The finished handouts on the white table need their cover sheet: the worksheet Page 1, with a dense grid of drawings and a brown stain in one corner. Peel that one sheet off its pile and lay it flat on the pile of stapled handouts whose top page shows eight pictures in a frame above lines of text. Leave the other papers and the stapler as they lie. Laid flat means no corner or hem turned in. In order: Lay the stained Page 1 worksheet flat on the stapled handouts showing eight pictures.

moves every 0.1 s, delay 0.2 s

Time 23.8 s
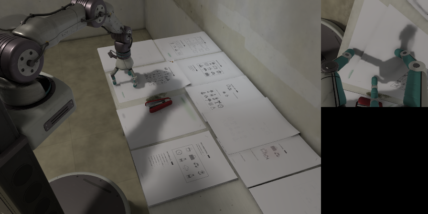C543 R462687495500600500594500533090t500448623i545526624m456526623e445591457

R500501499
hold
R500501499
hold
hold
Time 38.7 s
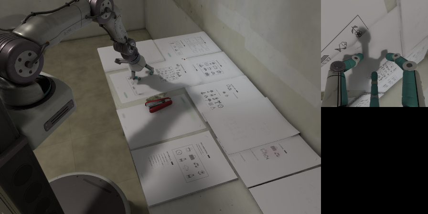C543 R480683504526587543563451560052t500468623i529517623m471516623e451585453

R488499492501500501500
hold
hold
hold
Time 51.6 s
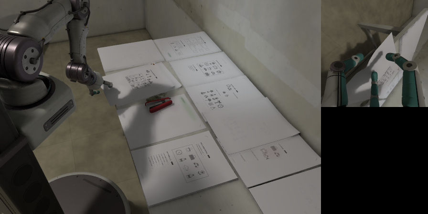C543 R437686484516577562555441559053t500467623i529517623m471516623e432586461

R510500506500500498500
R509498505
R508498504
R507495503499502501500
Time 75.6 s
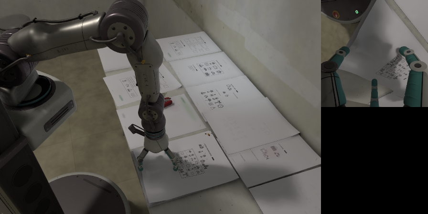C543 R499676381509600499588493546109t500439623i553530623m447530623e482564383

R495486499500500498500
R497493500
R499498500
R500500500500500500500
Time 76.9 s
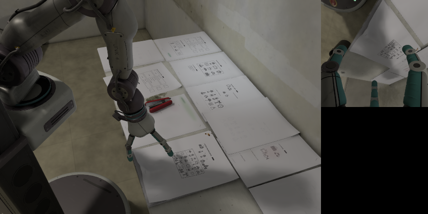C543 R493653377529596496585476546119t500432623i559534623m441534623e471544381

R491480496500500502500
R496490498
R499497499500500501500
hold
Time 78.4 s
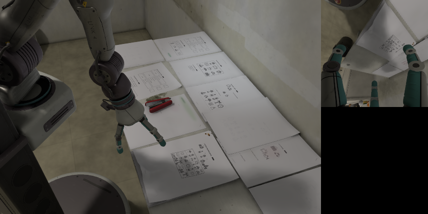C543 R488642375531595494585476547119t500431623i559534623m441534623e459532381

hold
hold
hold
hold
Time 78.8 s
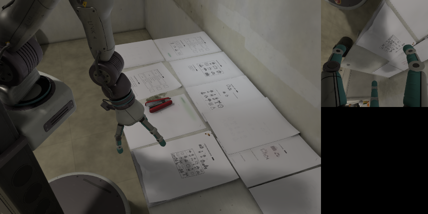C543 R488642375531595494585476547119t500431623i559534623m441534623e459532381

done
